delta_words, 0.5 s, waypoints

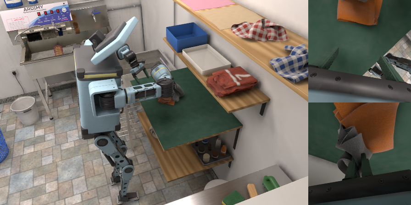R 71 1111 1522, 47 87 15, -74 30 60, 10. L -135 1096 1602, 45 85 -29, -54 0 -84, 101. Base. Camera 2092, -3 64 77, 100 5 0

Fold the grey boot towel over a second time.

R down 21 away 10 tipnear 11 ccw 6 tipleft 10 close 2 L right 0 B500500500
